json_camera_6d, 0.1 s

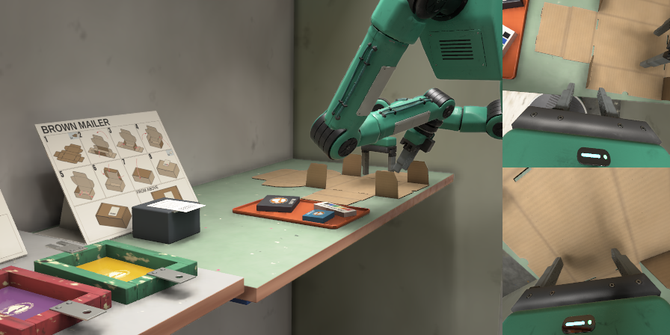R 412 19 2109, 1 98 17, -61 -13 78, 96. L 434 -3 1875, -38 82 42, 58 -14 80, 46. Base. Camera 418, 0 -99 -17
{"right": {"position": [0.412, 0.019, 2.109], "rotation": [-0.793, 0.115, -0.598, -0.609, -0.129, 0.783], "gripper": 0.096}, "left": {"position": [0.434, -0.003, 1.875], "rotation": [-0.716, -0.549, 0.430, 0.585, -0.136, 0.800], "gripper": 0.046}, "base": [0.000, 0.000, 0.000]}

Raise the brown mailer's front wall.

{"right": {"position": [0.403, 0.020, 2.112], "rotation": [-0.682, 0.134, -0.719, -0.731, -0.109, 0.673], "gripper": 0.096}, "left": {"position": [0.434, -0.002, 1.875], "rotation": [-0.716, -0.549, 0.432, 0.586, -0.136, 0.799], "gripper": 0.046}, "base": [0.000, 0.000, 0.000]}
